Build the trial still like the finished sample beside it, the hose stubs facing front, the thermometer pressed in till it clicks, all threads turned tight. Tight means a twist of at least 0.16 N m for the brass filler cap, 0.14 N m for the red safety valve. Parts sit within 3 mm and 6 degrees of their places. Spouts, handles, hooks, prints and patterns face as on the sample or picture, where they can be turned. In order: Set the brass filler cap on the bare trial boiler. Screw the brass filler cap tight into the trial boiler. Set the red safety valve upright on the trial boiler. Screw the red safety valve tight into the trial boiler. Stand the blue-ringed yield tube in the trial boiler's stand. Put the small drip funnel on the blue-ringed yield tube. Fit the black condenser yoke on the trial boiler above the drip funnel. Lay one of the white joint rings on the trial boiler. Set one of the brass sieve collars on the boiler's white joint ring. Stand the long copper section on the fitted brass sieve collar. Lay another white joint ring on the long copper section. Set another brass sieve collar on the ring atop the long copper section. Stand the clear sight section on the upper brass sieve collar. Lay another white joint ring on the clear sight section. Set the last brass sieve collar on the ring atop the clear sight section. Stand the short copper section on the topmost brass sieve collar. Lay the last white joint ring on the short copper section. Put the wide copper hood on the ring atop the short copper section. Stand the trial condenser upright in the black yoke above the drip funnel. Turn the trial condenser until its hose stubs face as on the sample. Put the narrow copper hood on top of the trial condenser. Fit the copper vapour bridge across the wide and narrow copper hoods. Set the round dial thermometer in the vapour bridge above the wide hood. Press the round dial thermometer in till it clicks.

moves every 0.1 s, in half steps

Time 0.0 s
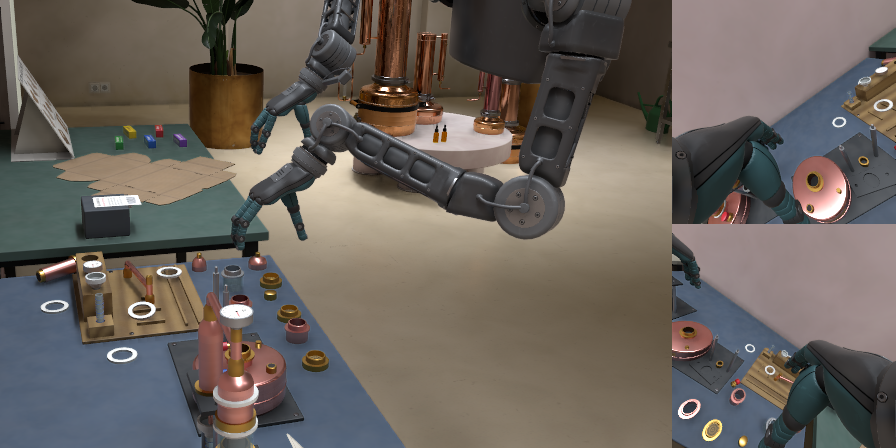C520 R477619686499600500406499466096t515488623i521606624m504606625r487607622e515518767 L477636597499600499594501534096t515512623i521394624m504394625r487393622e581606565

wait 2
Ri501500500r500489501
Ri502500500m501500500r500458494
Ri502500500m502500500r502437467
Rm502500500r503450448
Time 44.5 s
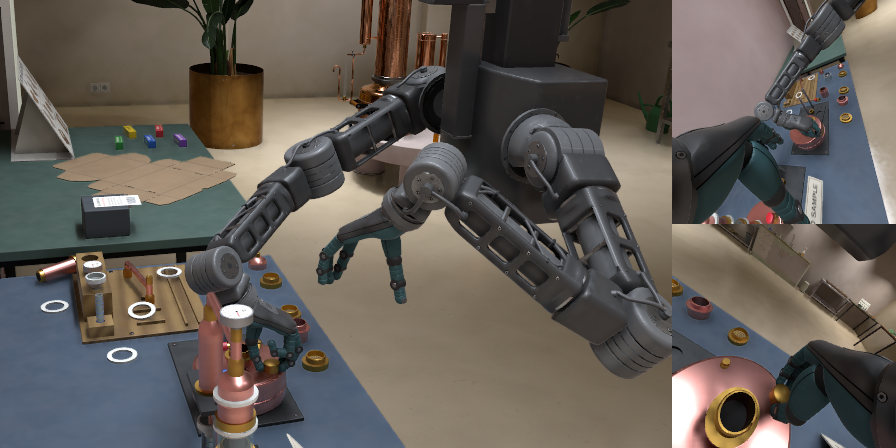C520 R479691584500600500596500529025t516527625i524566625m506566625r490540566e495619648 L517630538500600500582500442096t515512623i521394624m504394625r487393622e609632510

R498502500500550502500t500512497i499495498m500497498r500500497
R498502502500580500500
R500502502500602500500t502511497i499493498m500495498r500500497
R500500502500614500500t503512497i499492498m499494498r500500497e455528634
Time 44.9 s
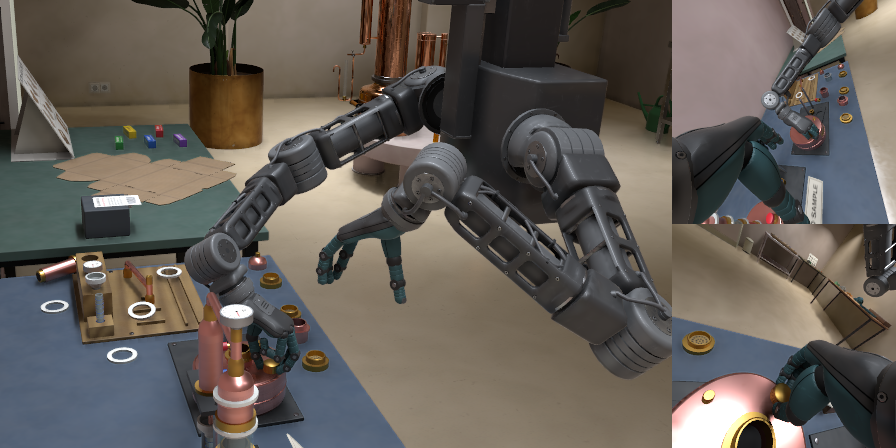C520 R479692584499600500595501470022t514529624i524565625m507565625r490540562e486623665 L517630538499600500582500442096t515512623i521394624m504394625r487393622e609632510

R500500502500616500500t503514496m499493498
R500500502498608498500i499491498r500500497
R500500502498598498500e485502593
R500502502498590500500t503514496r500501497
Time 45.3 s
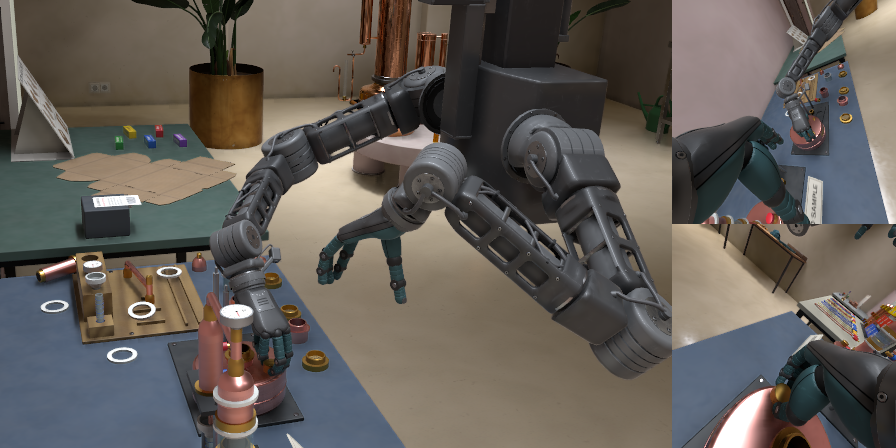C520 R479692584500600501550501414021t514529624i524565625m506565625r490541559e481626687 L517630538499600500582500442096t515512623i521394624m504394625r487393622e609632510

R502502502500584500500e498502556
R502500500500582500500e516536545
R502502500500584500500t504514496r500501499e537568535
R502502500500588500500e543572522
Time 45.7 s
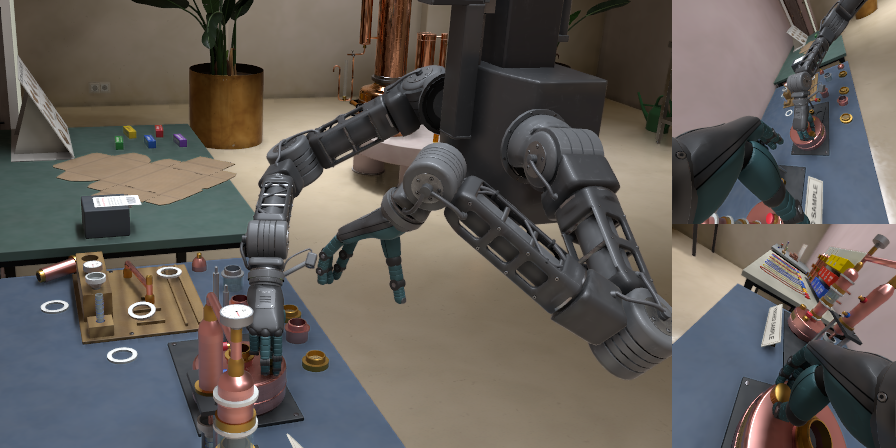C520 R479692584500600500494500400021t514529624i524565625m506565625r490542557e483632697 L517630538499600500582500442096t515512623i521394624m504394625r487393622e609632510

R502500500500592500500
R502500500500598502500
R502502498500608502500
R502500498500604502500
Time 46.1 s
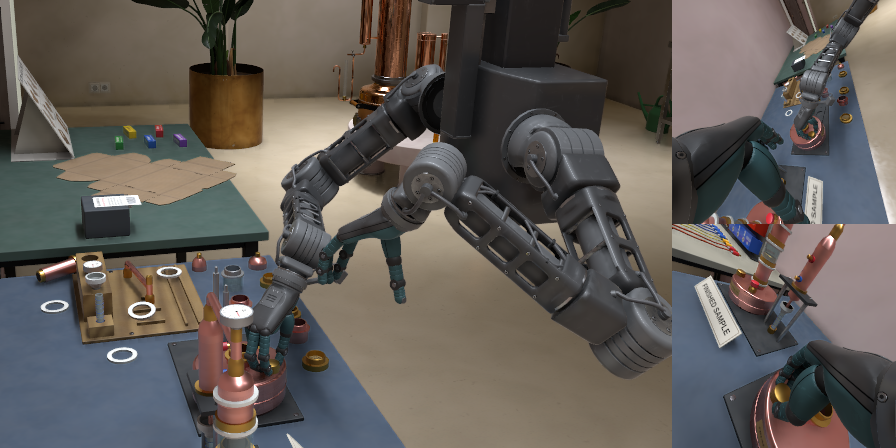C520 R479692584500600499430500428021t515529624i524565625m506564625r490542556e492644695 L517630538499600500582500442096t515512623i521394624m504394625r487393622e609632510

R502500498502590500500t503513497i498492498m500495498r500501499e534532443
R500500498502558502500t502506499i499497499m500498499
R500500498502526502500t500499500i500501500m500501500r500499500
Rt500498500i501503500m500503500r500499501
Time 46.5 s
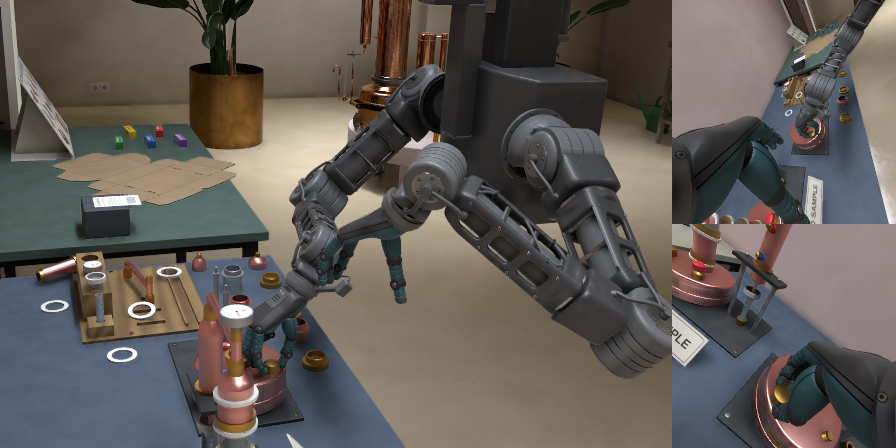C520 R479692584500600499410500456024t514527624i524566625m506566625r490542556e497648687 L517630538500600500582500442096t515512623i521394624m504394625r487393622e609632510

Rt500496500i500505500m500504500
Ri500504500m500504500
Ri500503500r500500501
Rt501498500m500502500r500499505
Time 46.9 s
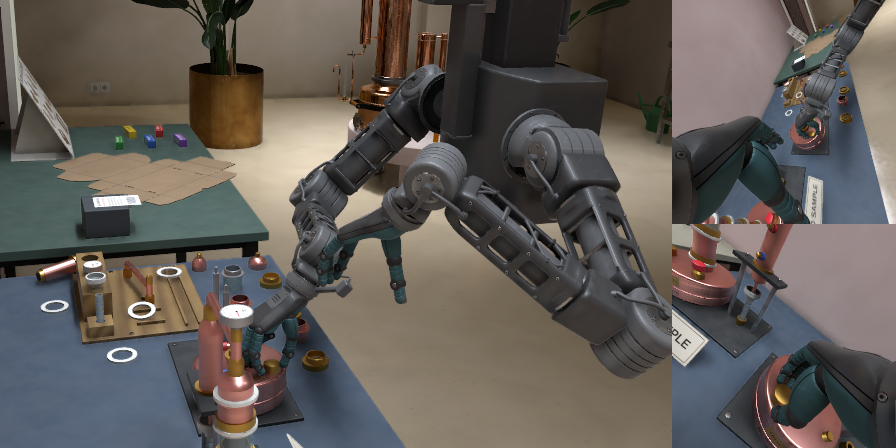C520 R479692584500600500410500456032t514524624i524571625m506570625r490542557e497648687 L517630538499600500582500442096t515512623i521394624m504394625r487393622e609632510

Ri499501500r500499505
Rr500499506
Rr500499505
hold
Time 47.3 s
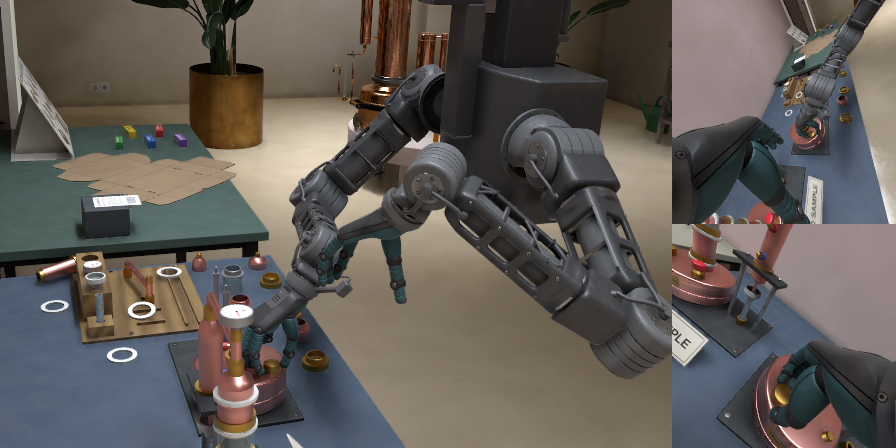C520 R479692584500600500410500456033t515523624i523571625m506571625r490540565e497648687 L517630538499600500582500442096t515512623i521394624m504394625r487393622e609632510

Rm501500500
Rr500500501
R500500500500482500500e487488514
R500500500500456500500
R498502504500426500500
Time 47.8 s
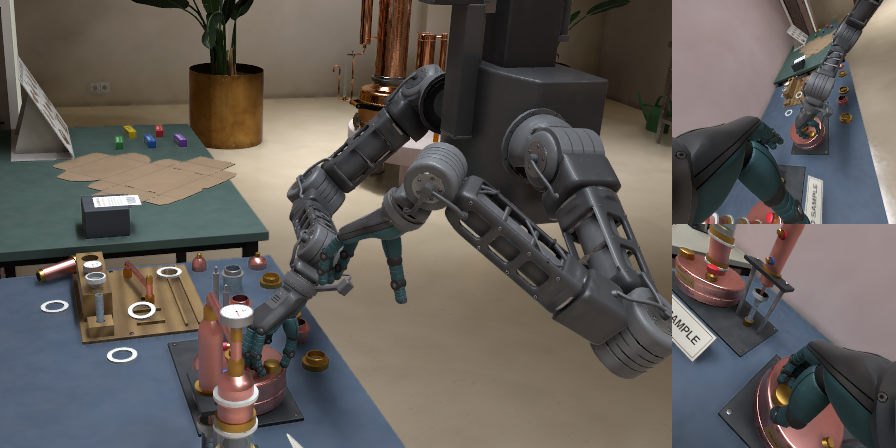C520 R479692584500600500417500444033t515523624i523571625m507571625r490540566e495646690 L517630537499600500582500442096t515512623i521394624m504394625r487393622e609632510

R498502504500404500500
R498502502500398500500e454444544
R500502502500400498500
R498502502500408498500
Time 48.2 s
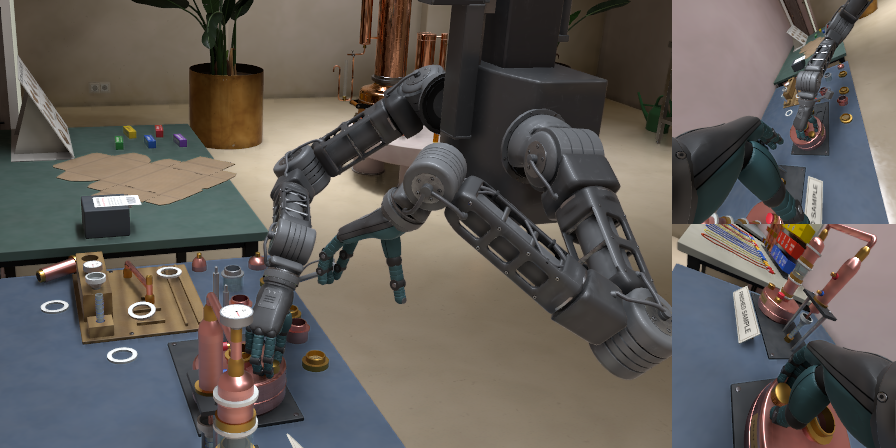C520 R479692584499600501471501404033t515523624i523571625m507571625r490540566e486636698 L517630538499600500582500442096t515512623i521394624m504394625r487393622e609632510

R498502502498414498500
R498502500498418498500e477460477
R498502500500418500500
R496502498500418500500
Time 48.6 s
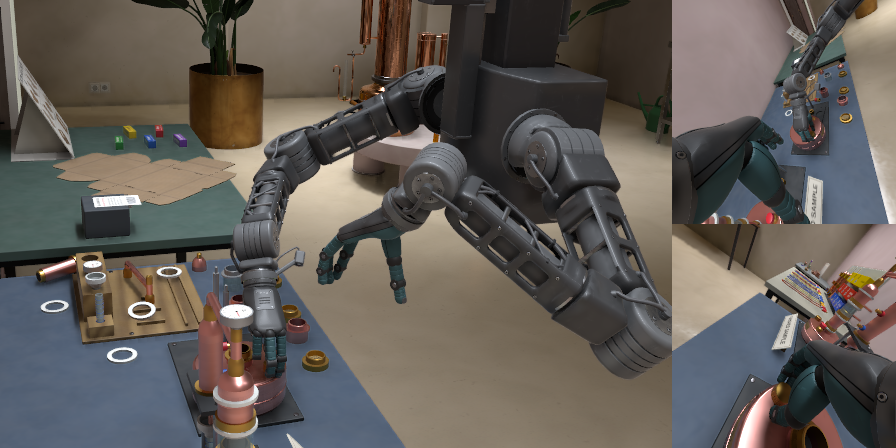C520 R479692585499600500529501404033t516523624i523571625m507571625r490540566e481628694 L517630538499600500582500442096t515512623i521394624m504394625r487393622e609632510

R500502498500414498500t498499500
R500504498500404498500
R498504498500394500500
R498504496498390500500
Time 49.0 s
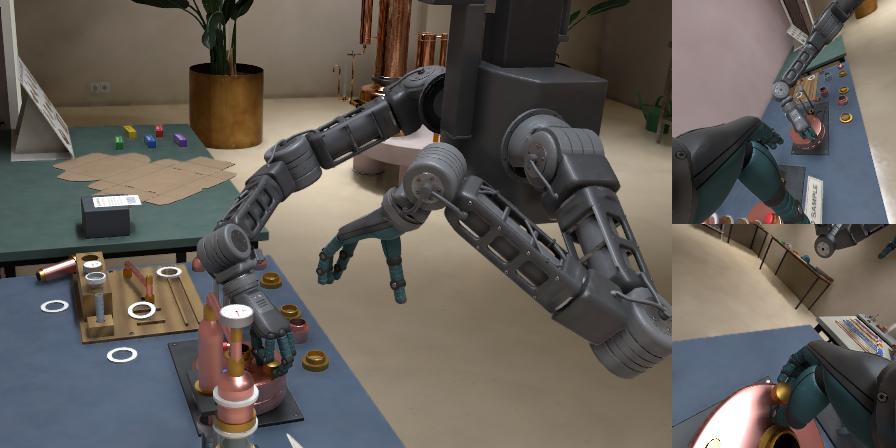C520 R478692584500600500582500443033t516524624i523571625m507571625r490540566e483627678 L517630538499600500582500442096t515512623i521394624m504394625r487393622e609632510

R500506496500390500500t498502501i500495500m500496501e533464369
R502506498500404500500t499501500i500499500m500499500
R500506498500424502500t499511498i500494499m499495499r500500498
R500506500500454500500t500522493i499489497m499490496r500500497
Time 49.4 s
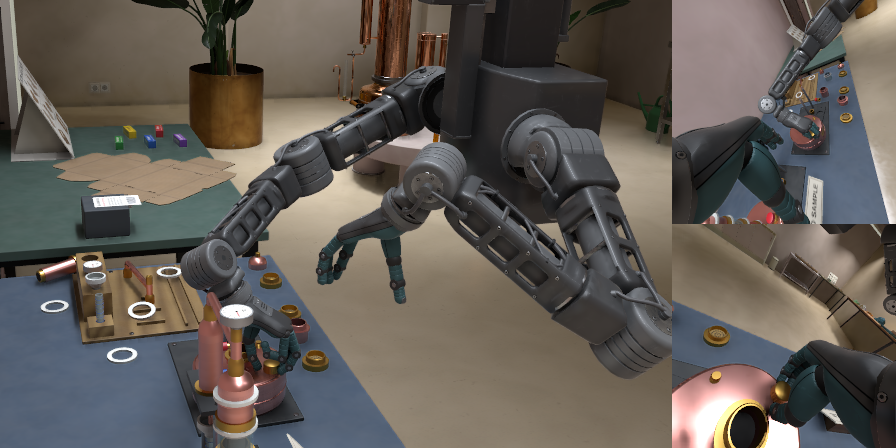C520 R478692584500600499600500506027t517527624i524570625m506568625r490540566e490621655 L517630537499600499582500442096t515512623i521394624m504394625r487393622e609632510

R500504502502480500500t501529489i498484495m499486494r500500497
Ri498484495m500489495r500500497
R500504504502502502500t502528489i498482495m500488496r500500497
R500504504500524502500r500500497
